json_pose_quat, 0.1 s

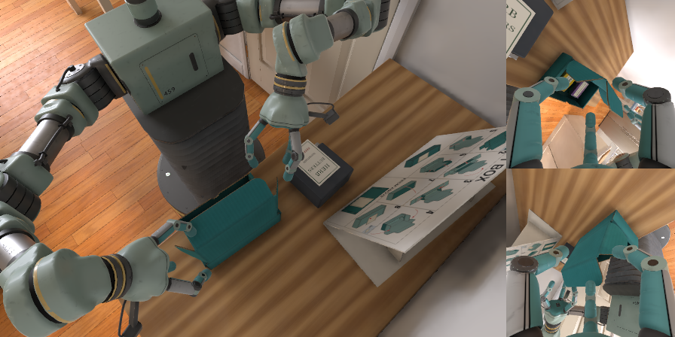R 561 -216 232, -1 49 -87, -97 -23 -12, 74, tips 0 -45 147, 39 23 146, -38 22 147. L 502 30 216, 41 -51 -76, 87 -3 50, 74, tips 0 45 147, 39 -22 146, -39 -23 147. Base. Camera 731 -140 804, -39 19 -90, 58 81 -7
{"right": {"position": [0.561, -0.216, 0.232], "rotation": [0.199, -0.767, 0.589, 0.161], "gripper": 0.074, "thumb": [0.000, -0.045, 0.147], "index": [0.039, 0.023, 0.146], "middle": [-0.038, 0.022, 0.147]}, "left": {"position": [0.502, 0.030, 0.216], "rotation": [0.349, 0.718, 0.602, -0.004], "gripper": 0.074, "thumb": [0.000, 0.045, 0.147], "index": [0.039, -0.022, 0.146], "middle": [-0.039, -0.023, 0.147]}, "base": [0.000, 0.000, 0.000]}

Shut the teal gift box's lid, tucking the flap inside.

{"right": {"position": [0.561, -0.217, 0.232], "index": [0.039, 0.023, 0.147], "middle": [-0.039, 0.022, 0.147]}, "left": {"position": [0.523, 0.020, 0.241], "rotation": [0.255, 0.757, 0.592, -0.110], "gripper": 0.075}}
